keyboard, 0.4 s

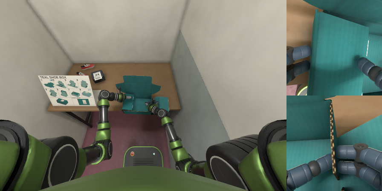R 75 813 455, -2 60 80, 100 3 0, 0, tips 0 -6 129, 12 9 130, -12 10 130. L -149 770 457, 30 88 37, 95 -30 -4, 61, tips 0 39 137, 12 -38 139, -12 -39 139. Base. Head 0 57. Camera 857, 0 84 54, 100 0 0

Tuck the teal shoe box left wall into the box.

L> d1 f23 j4 x1 middle 0 0 -1
